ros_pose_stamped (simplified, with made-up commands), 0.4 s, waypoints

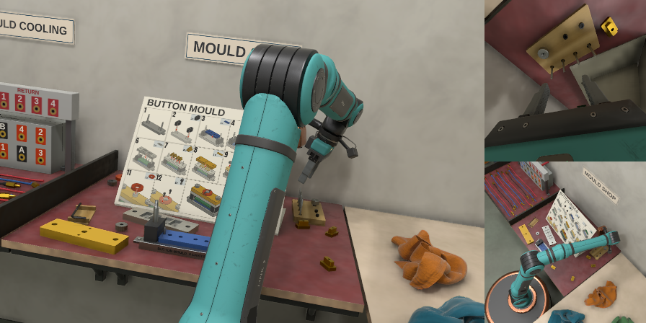R 801 116 112, -3 34 -94, -100 -7 1, 64. Base. Camera -396 -253 444, 87 42 -24, 46 -88 11
pose: {position: {x: 0.8007, y: 0.1156, z: 0.1121}, orientation: {x: -0.720, y: 0.672, z: 0.128, w: 0.115}}
gripper: {position: 0.0636}
base: {forward: 0.0000, left: 0.0000, turn_left: 0.000}

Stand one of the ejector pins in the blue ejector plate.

pose: {position: {x: 0.7994, y: 0.1207, z: 0.1058}, orientation: {x: -0.720, y: 0.672, z: 0.129, w: 0.117}}
base: {forward: 0.0001, left: 0.0000, turn_left: 0.000}
